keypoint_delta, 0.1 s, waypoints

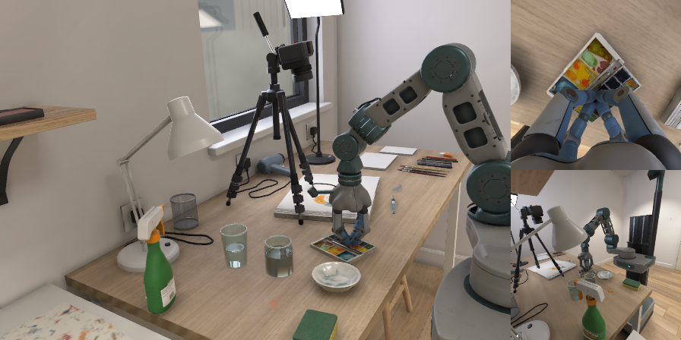R 219 547 1053, 0 100 -1, 80 0 60, 6, tips 0 -12 158, 13 0 158, 0 12 158, -14 0 157. Camera 578, -2 30 95, 100 7 0

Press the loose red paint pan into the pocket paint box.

R500506499504500505496500499t500498500i500500499m500493499r508500500
